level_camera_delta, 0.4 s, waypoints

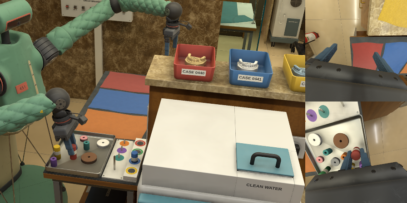R -260 911 1239, 21 98 -3, -16 0 -99, 24. L 130 814 2021, 0 100 0, -39 0 -92, 110. Base. Camera 998, 2 49 87, 100 -4 0

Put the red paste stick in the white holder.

R629481574500500500497 L501501501 B500500500
